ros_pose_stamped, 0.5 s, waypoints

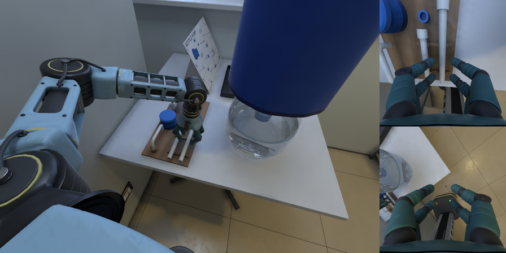R 471 -287 1058, 27 13 -95, -29 -93 -21, 30, tips 19 -23 131, 19 23 131, -19 23 131, -19 -23 131. L 456 292 785, -3 9 -100, 32 -94 -9, 28, tips 19 22 131, 19 -22 131, -19 -22 131, -19 22 131. Base. Head 35 48. Camera 118 45 1312, 55 38 -74, 57 -82 0
right_pose: {position: {x: 0.4705, y: -0.2874, z: 1.0579}, orientation: {x: -0.976, y: 0.158, z: -0.122, w: 0.088}}
right_gripper: {position: 0.0295}
right_thumb: {thumb_x: 0.0186, thumb_y: -0.0228, thumb_z: 0.1309}
right_index: {index_x: 0.0186, index_y: 0.0230, index_z: 0.1310}
right_middle: {middle_x: -0.0186, middle_y: 0.0230, middle_z: 0.1310}
right_ring: {ring_x: -0.0186, ring_y: -0.0230, ring_z: 0.1310}
left_pose: {position: {x: 0.4561, y: 0.2917, z: 0.7853}, orientation: {x: -0.986, y: -0.160, z: 0.009, w: 0.045}}
left_gripper: {position: 0.0280}
left_thumb: {thumb_x: 0.0186, thumb_y: 0.0222, thumb_z: 0.1312}
left_index: {index_x: 0.0186, index_y: -0.0220, index_z: 0.1312}
left_middle: {middle_x: -0.0186, middle_y: -0.0220, middle_z: 0.1312}
left_ring: {ring_x: -0.0186, ring_y: 0.0221, ring_z: 0.1312}
base: {forward: 0.0000, left: 0.0000, turn_left: 0.000}
head: {pan: 0.611, tilt: 0.837}

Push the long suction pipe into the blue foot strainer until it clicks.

right_pose: {position: {x: 0.4705, y: -0.2875, z: 1.0578}, orientation: {x: -0.976, y: 0.158, z: -0.122, w: 0.088}}
right_gripper: {position: 0.0297}
right_thumb: {thumb_x: 0.0186, thumb_y: -0.0227, thumb_z: 0.1309}
right_index: {index_x: 0.0186, index_y: 0.0234, index_z: 0.1311}
right_middle: {middle_x: -0.0186, middle_y: 0.0234, middle_z: 0.1311}
right_ring: {ring_x: -0.0186, ring_y: -0.0234, ring_z: 0.1311}
left_pose: {position: {x: 0.4546, y: 0.2962, z: 0.7366}, orientation: {x: -0.987, y: -0.157, z: 0.004, w: 0.043}}
left_gripper: {position: 0.0276}
left_index: {index_x: 0.0186, index_y: -0.0216, index_z: 0.1313}
left_middle: {middle_x: -0.0186, middle_y: -0.0216, middle_z: 0.1313}
left_ring: {ring_x: -0.0186, ring_y: 0.0217, ring_z: 0.1313}
